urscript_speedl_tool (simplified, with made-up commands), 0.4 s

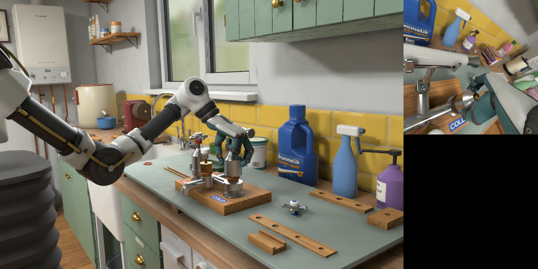R 77 248 940, 0 100 0, 97 0 -23, 44, tips 15 16 124, 24 75 126, 6 76 125, -10 43 56, -22 42 51. Base. Camera 416, -1 18 98, 100 4 0

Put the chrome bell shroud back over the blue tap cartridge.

speedl(in_tool([0.001, -0.002, 0.040, 0.00, 0.00, 0.00]), a=5)
rq_move(178)
set_thumb([0.000, 0.000, 0.000])
set_index([0.000, 0.000, 0.000])
set_middle([0.000, 0.000, 0.000])
set_ring([0.000, 0.000, 0.000])
set_little([0.000, 0.000, 0.000])
set_base([0.000, 0.000, 0.000])
